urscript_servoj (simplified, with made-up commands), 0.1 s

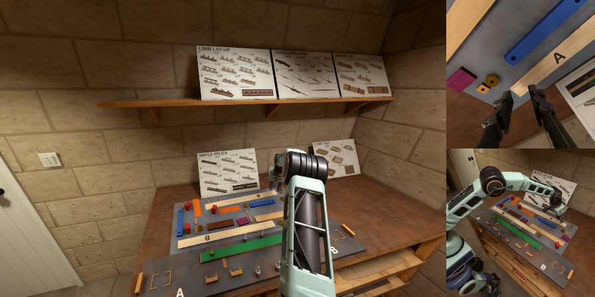R joints 33 52 5 66 -7 36 3, 678 -377 99, 37 -21 -90, 49 87 0, 31. Torso joints 419. Base. Camera 10 114 691, 90 -21 -39, -23 -97 0
servoj([0.5788, 0.9106, 0.0956, 1.1554, -0.1174, 0.6365, 0.0586])
rq_move(198)
set_torso([0.419])
set_base([0.000, 0.000, 0.0000])

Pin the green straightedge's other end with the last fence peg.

servoj([0.6090, 1.0498, 0.1110, 0.8943, -0.1101, 0.7314, 0.0036])
